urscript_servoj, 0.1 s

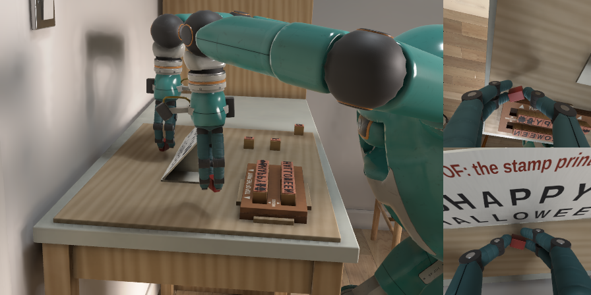R joints 123 56 -77 89 99 -91 -19, 566 -116 48, 0 0 -100, 19 98 0, 16, tips 0 -17 145, 12 14 146, -12 19 147. L joints 123 75 -76 107 -74 94 -31, 493 207 72, -6 1 -100, -1 -100 -1, 18, tips 0 18 145, 12 -16 146, -12 -18 146. Torso joints 318. Base. Camera 559 1097 382, -9 -96 -28, -100 8 3
servoj([2.1387, 0.9778, -1.3454, 1.5489, 1.7290, -1.5930, -0.3240]) # right
rq_move(222) # right
set_thumb([0.000, -0.017, 0.145]) # right
set_index([0.012, 0.014, 0.146]) # right
set_middle([-0.012, 0.019, 0.147]) # right
servoj([2.1390, 1.3092, -1.3316, 1.8643, -1.2907, 1.6437, -0.5325]) # left
rq_move(218) # left
set_thumb([0.000, 0.018, 0.145]) # left
set_index([0.012, -0.016, 0.146]) # left
set_middle([-0.012, -0.018, 0.146]) # left
set_torso([0.318])
set_base([0.000, 0.000, 0.0000])

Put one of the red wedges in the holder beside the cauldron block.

rq_move(252) # right
set_thumb([0.000, -0.015, 0.145]) # right
set_middle([-0.012, 0.015, 0.146]) # right
servoj([2.1841, 1.3282, -1.3751, 1.8958, -1.1945, 1.6913, -0.0944]) # left
rq_move(225) # left
set_thumb([0.000, 0.016, 0.144]) # left
set_index([0.012, -0.015, 0.146]) # left
set_middle([-0.012, -0.016, 0.146]) # left
set_base([0.000, 0.000, -0.0001])
